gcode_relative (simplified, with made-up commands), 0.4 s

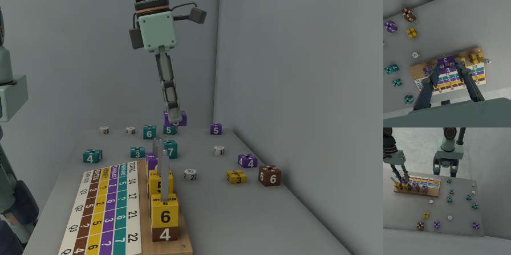R 451 -321 1042, 21 -2 -98, -11 -99 -1, 43. Base. Camera 308 -993 1197, 25 93 -27, 97 -25 4

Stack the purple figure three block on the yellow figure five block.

G91 G1 X-28.6 Y-36.1 Z-5.9 A-0.4 B0.1 C0.9 S32.9
